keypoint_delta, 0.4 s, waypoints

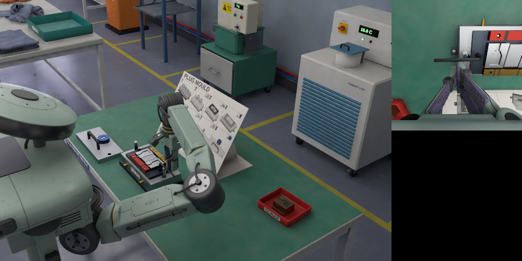R -79 883 1272, 0 100 1, -55 -1 83, 0. Base. Camera 984, 0 50 86, 100 0 0

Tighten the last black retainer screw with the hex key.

R416500494500500499500500499 B500500500
